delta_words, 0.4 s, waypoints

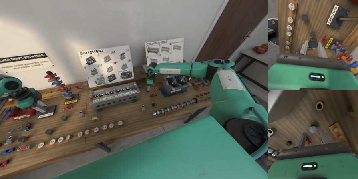R 136 612 560, 0 100 0, 21 1 98, 53. L -549 481 271, 0 100 1, -45 0 89, 34. Base. Camera 1473, 0 76 65, 100 0 0

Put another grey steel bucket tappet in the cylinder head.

R down 30 away 1 tipright 1 L right 0 close 12 B500500500
